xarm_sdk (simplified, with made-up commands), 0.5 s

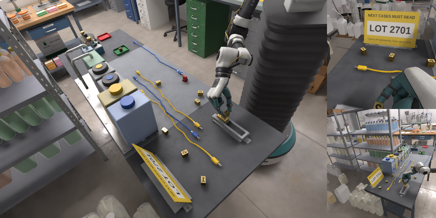R 519 -319 85, 42 42 -80, 71 -71 0, 10, tips 16 30 124, 16 64 125, 7 45 62, -10 43 56, -22 41 51. Base. Camera 1044 -369 685, -62 -26 -74, -24 96 -14
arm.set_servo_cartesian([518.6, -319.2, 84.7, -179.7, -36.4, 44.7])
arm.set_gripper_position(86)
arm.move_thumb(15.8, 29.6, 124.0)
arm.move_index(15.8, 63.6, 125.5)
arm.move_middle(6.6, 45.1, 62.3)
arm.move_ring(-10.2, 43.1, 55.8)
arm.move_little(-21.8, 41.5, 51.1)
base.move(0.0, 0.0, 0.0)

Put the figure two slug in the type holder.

arm.set_servo_cartesian([531.7, -300.4, 60.5, -179.6, -35.9, 49.0])
arm.set_gripper_position(0)
arm.move_thumb(17.2, 41.4, 121.0)
arm.move_index(17.1, 52.9, 121.9)
arm.move_middle(6.6, 45.1, 62.2)
arm.move_ring(-10.5, 42.6, 56.0)
arm.move_little(-21.4, 41.5, 51.1)
base.move(0.0, -0.1, 0.0)
